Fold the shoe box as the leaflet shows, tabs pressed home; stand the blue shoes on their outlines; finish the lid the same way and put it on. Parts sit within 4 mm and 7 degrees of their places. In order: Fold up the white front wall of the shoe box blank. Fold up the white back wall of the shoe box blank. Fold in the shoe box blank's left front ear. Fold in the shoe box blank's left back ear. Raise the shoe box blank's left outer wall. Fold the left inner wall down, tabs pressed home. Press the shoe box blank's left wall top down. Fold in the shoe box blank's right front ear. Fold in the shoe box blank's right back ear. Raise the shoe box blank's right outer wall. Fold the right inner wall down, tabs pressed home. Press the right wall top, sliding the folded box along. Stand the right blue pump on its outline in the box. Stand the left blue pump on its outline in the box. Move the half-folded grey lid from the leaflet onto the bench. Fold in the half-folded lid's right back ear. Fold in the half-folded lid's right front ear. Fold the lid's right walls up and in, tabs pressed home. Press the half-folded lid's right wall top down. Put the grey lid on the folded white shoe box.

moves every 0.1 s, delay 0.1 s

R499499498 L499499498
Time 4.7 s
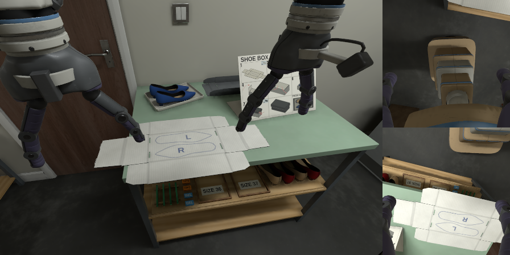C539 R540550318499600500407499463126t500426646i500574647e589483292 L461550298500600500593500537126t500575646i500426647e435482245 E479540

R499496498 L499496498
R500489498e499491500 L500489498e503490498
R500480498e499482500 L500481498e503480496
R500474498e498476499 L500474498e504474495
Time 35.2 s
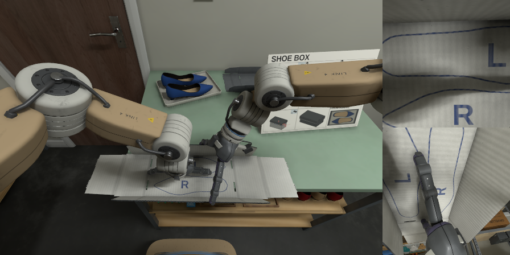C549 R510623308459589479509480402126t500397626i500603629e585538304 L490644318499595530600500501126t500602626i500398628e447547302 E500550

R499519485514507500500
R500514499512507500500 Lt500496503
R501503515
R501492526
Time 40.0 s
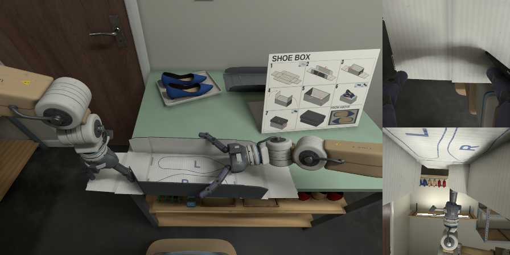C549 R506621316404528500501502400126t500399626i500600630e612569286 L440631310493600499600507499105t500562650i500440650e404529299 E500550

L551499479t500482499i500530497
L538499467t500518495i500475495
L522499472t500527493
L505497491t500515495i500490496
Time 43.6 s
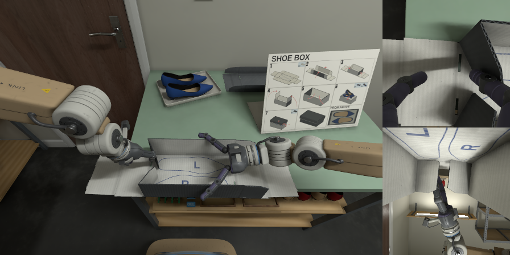C549 R505621316404528499502502400126t500398626i500603628e611569286 L456628321508594534599488511045t500534646i500473645e405534299 E500550

L466495489505491485500
L462499484504492486500t500501500i500495500
Ri500499500 L458502478503493486500t500498500
Rt500500501 L457505473503494486500t500496500i500503500
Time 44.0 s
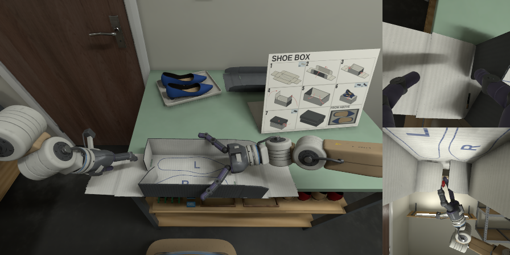C549 R505621316404528499502502400126t500399626i500603628e611569286 L443626316522587544591465522071t500545646i500457646e377540280 E500550

L465510465503494486500t500494500i500510500
L476514458504492485500i500505500
Ri500503498 L485517453504491484500t500494499i500508499
Ri500504497 L490521452505489484500t500487498i500517497
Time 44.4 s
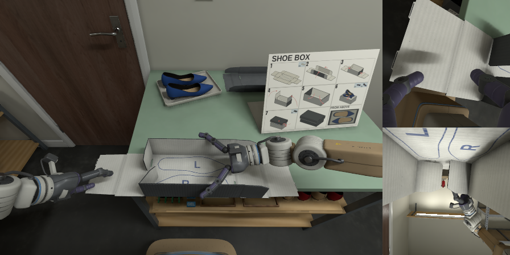C549 R506621316404528499502502400126t500398626i500600630e612569286 L429630303535579550580447529059t500539646i500463647e360546246 E500550

L499530463506489485500t500498500i500504500e503524496
Rt500502502i500502499 L508539478507489487500t500500501i500499501e512549514
Ri500501499 L517546490508489488500i500493501e522567521
Rt500503502 L522546496509489489500i500496501e531572515
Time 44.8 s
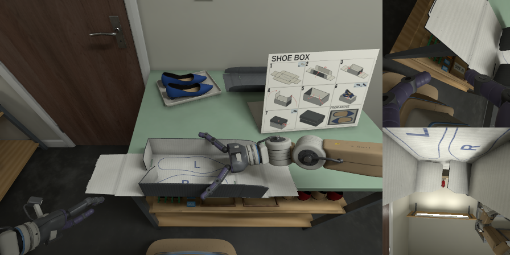C549 R506621316404528499502502400126t500397626i500605627e611569287 L428642288542568561562430535046t500533646i500471646e361555240 E500550

Ri500496503 L517529499506493493500
Ri500498502 L509511499
Ri500499501
Ri500499501
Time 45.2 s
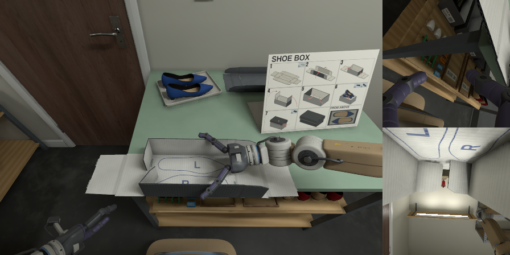C549 R506621316404528499502502400126t500399626i500603628e611569286 L434655287542558570551421535050t500534646i500467647e369574244 E500550

hold
Ri500497502
L502498500
Ri500498502
L502499500
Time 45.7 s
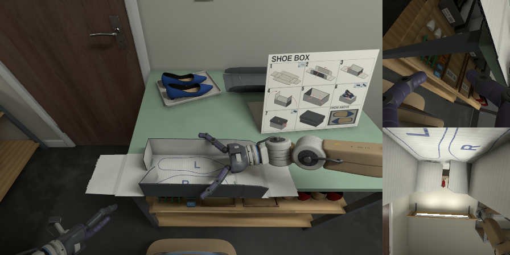C549 R506621316404528499502502400126t500399626i500601629e611569286 L434655287542558570551421535051t500534646i500467647e370575244 E500550

hold
hold
L500499500
R501508496
R501508494i500496503
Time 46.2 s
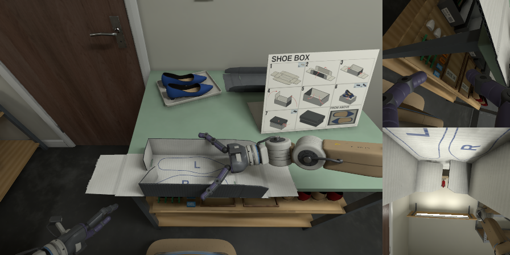C549 R506621316404528499502502400126t500399626i500604627e611569286 L435655287542558570551421535051t500534646i500467647e370575244 E500550

R501508493
hold
hold
hold
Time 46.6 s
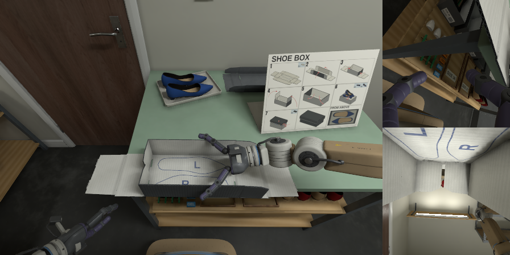C549 R506621315404528499502502400126t500399626i500601630e611569286 L435655287542558570551421535051t500534646i500467647e370575244 E500550

hold
Rt500501501i500501500
hold
hold
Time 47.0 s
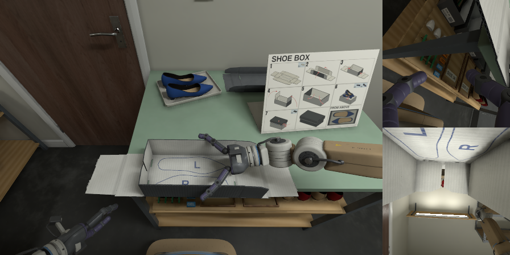C549 R506621315404528499502502400126t500399626i500603628e611569286 L435655287542558570551421535051t500534646i500467647e370575244 E500550

L508498517501499500500t500499500i500501500
Ri500496503 L514494531
L512477526500500501500
Ri500496503 L505460510499502500500t500502500i500499500
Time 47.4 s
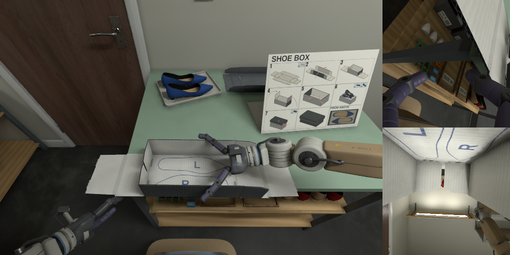C549 R506621315404528499502502400126t500399626i500603628e611569286 L438654295541558571550421535049t500533646i500467647e371576247 E500550

L500452505497506499500
L496453505496510498500t500508500i500495500
L494454506496514498500t500509500
R502508496497500502500 L493453506495516497500t500509500i500496500
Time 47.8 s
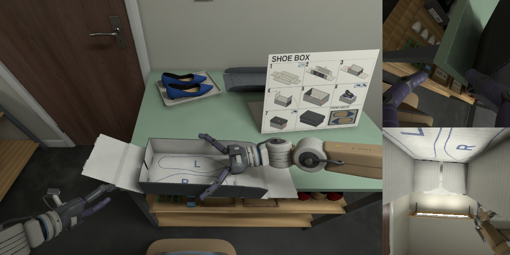C549 R506621315404528500501502400126t500398626i500601629e612570286 L437636298548560564553422533053t500535646i500465647e364561245 E500550

L497455508495518499500t500509500i500496500
Ri500501500 L503458510495519501500t500509500i500495500
L511461513495520502500
L517466516496520503500t500509500i500493500
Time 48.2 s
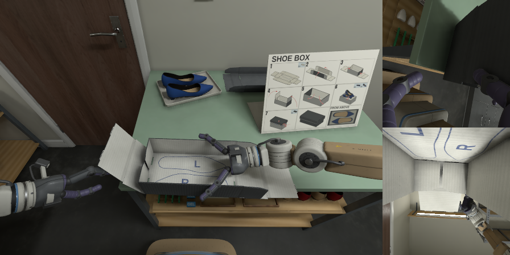C549 R506621315404527500501502400126t500399626i500603628e612570286 L437618301562563546560424523068t500545646i500460647e359544237 E500550

L523472521498520504500t500508500
Ri500497502 L528478525499520505500t500509500i500494500
L532486529499518505500e518501559
Ri500497502 L535492529499515505500t500505499i500496499
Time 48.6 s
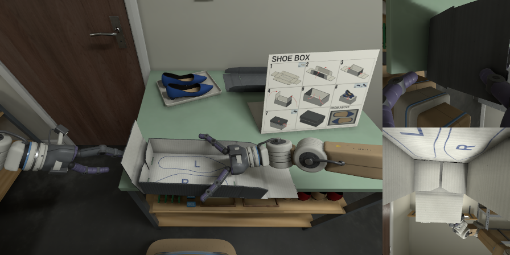C549 R506621315404528500501502400126t500399626i500603628e612570286 L447608311569568526569428507083t500553646i500453647e361544250 E500550

L534499518500509507500t500502499
L536505506500504511500i500498500
L536513498500500515500t500499500
L536519498500499518500t500497501i500502501
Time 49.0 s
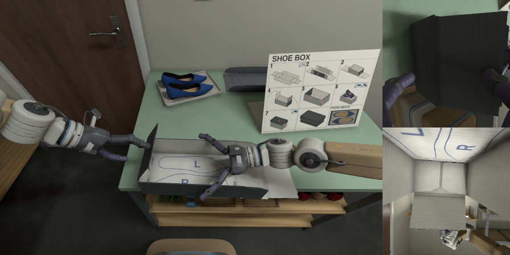C549 R506621315404528500501502400126t500399626i500601629e612569285 L461609317562576517578437500089t500556645i500450646e371544272 E500550

L528524498501500520500t500492501i500508500
Ri500500499 L519526499501500520500t500487501i500516500
L510525499501500519500t500480499i500527496
Ri500502498 L505523499500500517500t500476497i500532493
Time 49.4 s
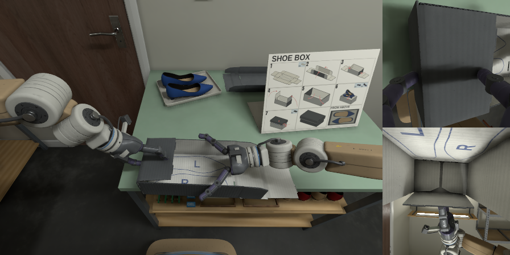C549 R505621315404527500501502400126t500399626i500599631e612570285 L470620317539590517592460500073t500547646i500457647e390543291 E500550

L504519498500500514500t500485498i500525496e535499518
Ri500505496 L504516498500500510500t500493499i500517498e529500512
Ri500505496 L504514498500500508500t500504501i500503501e523502509
Ri500505496 L504512498500500506500i500499501e519503507
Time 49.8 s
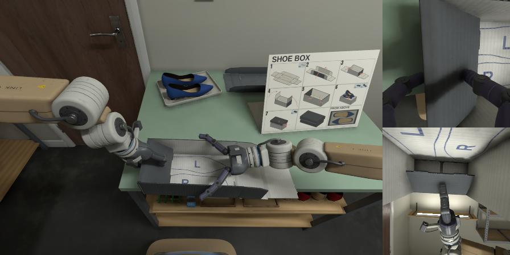C549 R506622315404528500501502400126t500399626i500600630e612570285 L470627317520596518598479500047t500530644i500466644e405542299 E500550

L502510498500500506500t500505501i500499501
Ri500504497 L500508498500500506500t500498501i500503501
L498507498500500506500t500490499i500515499
L498506499500500505500t500482496i500525495
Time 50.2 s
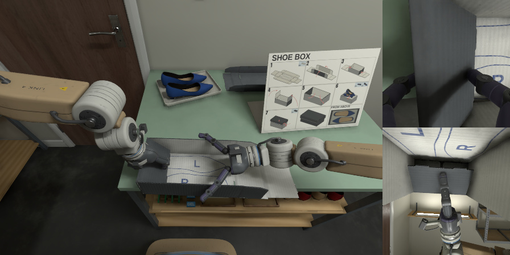C549 R505620315404527500501502400126t500399626i500605626e612569285 L470630316512598518599488499054t500534646i500463646e412542302 E500550

Ri500499500 L498505499500500505500i500523495
Ri500498501 L499504498500500505500t500485496i500525493e514496503
Ri500498502 L500503498500500504500t500494500i500517497
Ri500500499 L501502498500500503500t500500501i500511499
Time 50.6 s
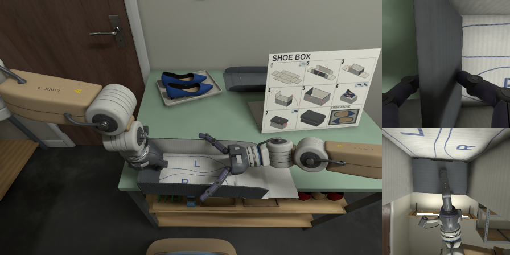C549 R506621315404528500501502400126t500399626i500602629e612569285 L468632316503598518600497499028t500519642i500474644e418541303 E500550

L501502498t500505502i500505500
L501502498499500502500t500504501i500507499e508498501
Ri500503498 L500502499t500500501e506495501
L499502499500500501500t500493498i500513497e505499500
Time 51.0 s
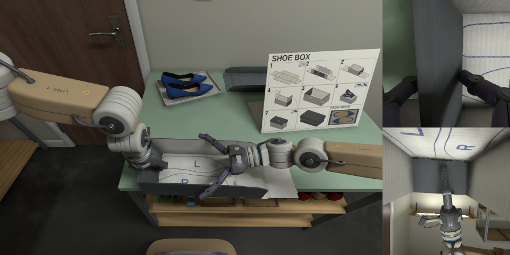C549 R505621315404527500501502400126t500399626i500599631e612570285 L467633316499598518600501499031t500523644i500475645e421541304 E500550

Ri500504497 L498501499500500499500t500485495i500524492
L497500499500500496500t500484493i500527490
L497500498500500494500t500481493i500530488
L497500499500500493500t500480492i500530487
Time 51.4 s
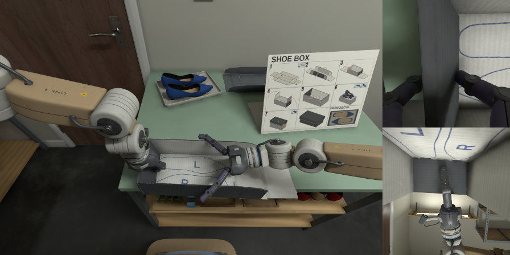C549 R505622315404527500501502400126t500399626i500603628e611570285 L466635317502598518600498500021t500518643i500480644e419541303 E500550

L496500499499500489500t500479491i500530486
L494500498499500485500t500478490i500531486
L494499498499500482500t500479490i500530486
L495497498500500482500t500480491
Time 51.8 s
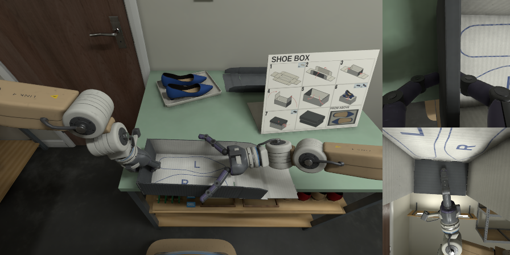C549 R505622315404527500501502400126t500399626i500603628e612570285 L464635316517597517598482500005t500510642i500489642e406543300 E500550

Ri500499500 L498496499500500487500i500526487
Lt500482491
R501508497 Lt500481490i500525488
hold
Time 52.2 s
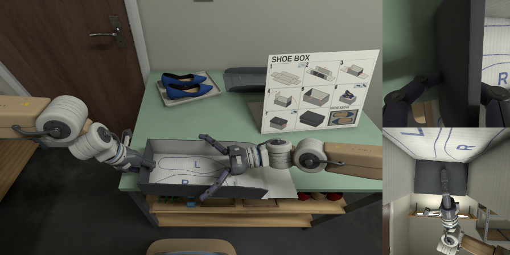C549 R506622315404527500501502400126t500399626i500600630e612570285 L464635316531594517595469500004t500511644i500490643e394546293 E500550

Ri500504497 Lt500480489i500526486
hold
Ri500504497
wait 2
Rt500500501 L501499499506499505500t500485493i500520491
L501499498512498510500t500490495i500514495
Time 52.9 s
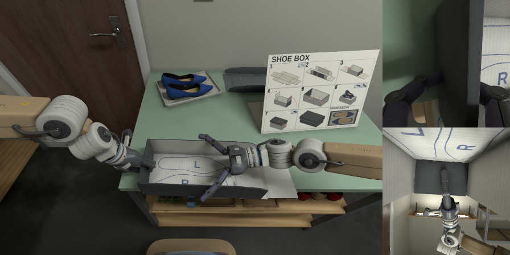C549 R505622315404527500501502400126t500399626i500604627e612570285 L464634316531594517595469500004t500510644i500489643e394546293 E500550

L502499497515498512500t500492496i500509497
Rt500502502i500499500 L502500497515498513500t500495497i500506498
L502501497515498513500t500496498i500504499
Rt500503502 L502501497515498513500t500497499i500503499e564495517
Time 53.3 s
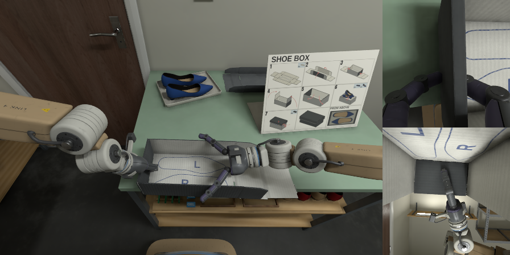C549 R505622315404527500501502400126t500397626i500603628e611570285 L464635316515592535599485498005t500510644i500489644e405546299 E500550

Ri500502498 L501502496515498513500i500503500e579490513
Rt500503502i500503497 L501502497514498513500t500499500i500502500e583492505
Ri500504497 L500504499509499509500t500498500i500504500e558496498
Rt500502502 L499507500504499504500i500505499e528500497
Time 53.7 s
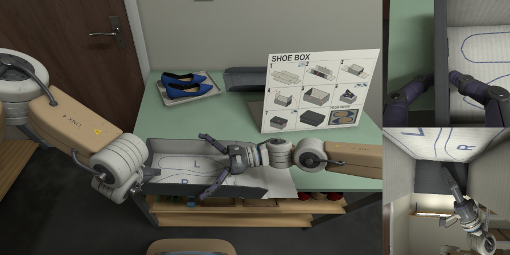C549 R505621315404527500501502400126t500398626i500600630e611569285 L464635316498585553600503499006t500510644i500487645e434542304 E500550

Ri500504497 L498510500e511504497
R501507496 L499510499t500499500i500503499e506505498
R501502496 L499508499e503504499
R500497497 Lt500498500i500505499
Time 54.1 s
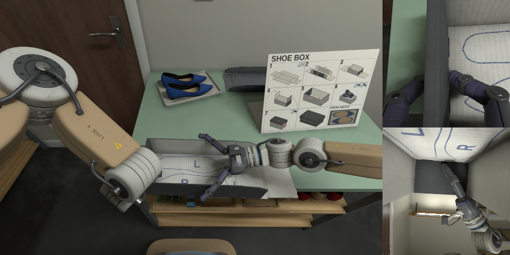C549 R505621315404527500501502400126t500398626i500604627e611570285 L464637316495583556600506500006t500510644i500487645e441542304 E500550

R500496497 Li500507498
Ri500499500
Ri500498501 Lt500498499
hold
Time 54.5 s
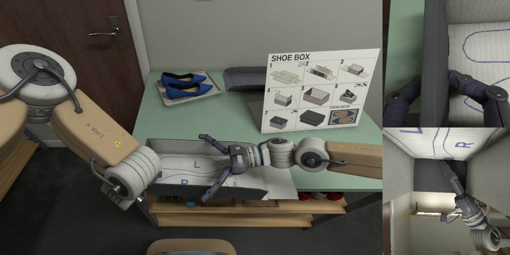C549 R505620314404527499501500400126t500400627i500603628e612569285 L464637316495584554600506500006t500509645i500487646e441541304 E500550

Rt500501500
Rt500500499
L499499499500500500500
hold
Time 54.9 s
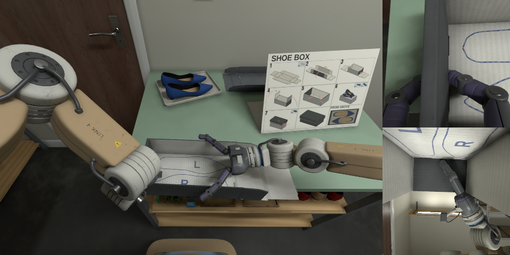C549 R505620314403526499501500400126t500400627i500600630e612569285 L464637315495584554600507500006t500509644i500487646e441541304 E500550

Rt500499500
hold
Rt500499500
L499499499500500500500
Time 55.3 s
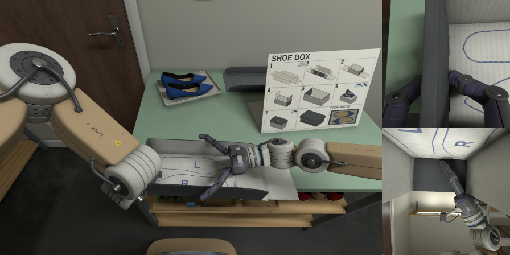C550 R506620314403526499501500400126t500399626i500600630e612569284 L464637315494584554600507500006t500509644i500487646e441541303 E500550

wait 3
Li500505498
Lt500499500i500502500
Lt500501500i500499500
Lt500503500i500497500
Lt500505500i500495500
